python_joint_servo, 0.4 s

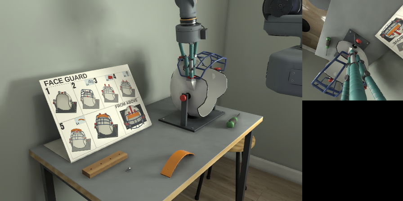R joints 30 -29 34 114 -28 38 -160, 537 -136 250, 0 -17 -99, 26 95 -16, 15. Torso joints 844. Camera -15 760 472, 62 -72 -31, -76 -65 0
arm.servo_j([0.528, -0.510, 0.591, 1.996, -0.491, 0.667, -2.800])
arm.gripper.move(0.015)
torso.move(0.844)

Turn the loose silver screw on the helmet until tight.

arm.servo_j([0.537, -0.473, 0.591, 1.983, -0.396, 0.661, -2.682])
arm.gripper.move(0.007)
